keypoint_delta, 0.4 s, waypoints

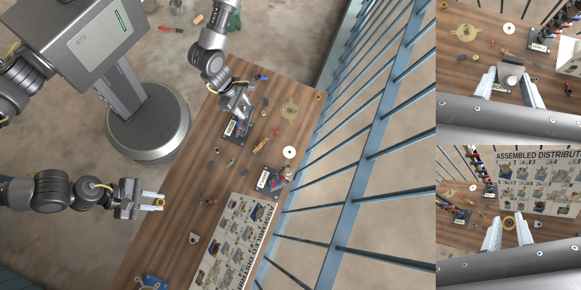R -174 882 59, 76 64 -6, -7 0 -100, 23. L 92 988 390, 48 85 -23, -42 -1 -91, 41. Base. Camera 2016, 0 97 25, 100 0 0

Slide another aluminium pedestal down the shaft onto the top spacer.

R500501500499500477502500522 L472563512558446480553446472 B500500501
